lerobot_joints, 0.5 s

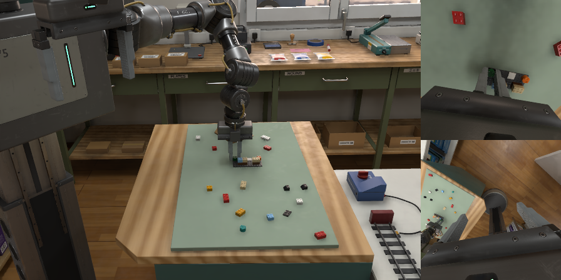R joints 153 0 -127 95 -47 60 -173, 455 -41 1362, 0 0 -100, 0 -100 0, 110. L joints 73 94 -116 120 -51 -19 61, 222 541 891, 0 0 -100, 74 67 0, 15. Torso joints 848. Base. Camera 970 -316 1545, -63 63 -46, 72 70 -3
{"right_j1.pos": 153.0, "right_j2.pos": 0.2, "right_j3.pos": -126.7, "right_j4.pos": 94.9, "right_j5.pos": -46.8, "right_j6.pos": 59.9, "right_j7.pos": -172.6, "right_grip.pos": 100, "left_j1.pos": 73.0, "left_j2.pos": 94.4, "left_j3.pos": -115.5, "left_j4.pos": 120.2, "left_j5.pos": -51.1, "left_j6.pos": -18.5, "left_j7.pos": 61.3, "left_grip.pos": 13, "t1.pos": 848.1, "forward.pos": 0.0, "left.pos": 0.0, "turn_left.pos": 0.0}

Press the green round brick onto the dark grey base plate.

{"right_j1.pos": 152.8, "right_j2.pos": -0.6, "right_j3.pos": -126.9, "right_j4.pos": 94.0, "right_j5.pos": -46.8, "right_j6.pos": 60.3, "right_j7.pos": -172.8, "right_grip.pos": 100, "left_j1.pos": 71.3, "left_j2.pos": 92.6, "left_j3.pos": -117.2, "left_j4.pos": 117.6, "left_j5.pos": -47.6, "left_j6.pos": -18.0, "left_j7.pos": 60.0, "left_grip.pos": 6, "t1.pos": 847.5, "forward.pos": 0.0, "left.pos": 0.0, "turn_left.pos": 0.0}
